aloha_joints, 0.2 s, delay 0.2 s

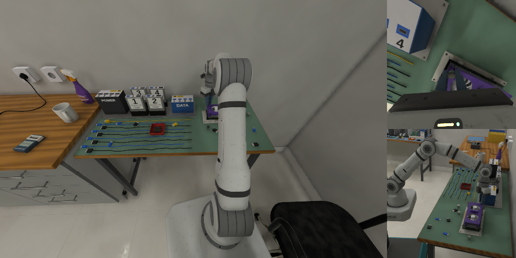R joints 13 37 76 0 67 147, 672 -139 92, 0 0 -100, 35 -94 0, 17. Torso joints 408. Camera 1 131 590, 67 -17 -72, -24 -97 0
[0.224, 0.649, 1.320, 0.001, 1.171, 2.563, 0.16, 0.408]

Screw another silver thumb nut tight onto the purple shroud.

[0.224, 0.650, 1.320, 0.001, 1.171, 2.563, 0.30, 0.408]
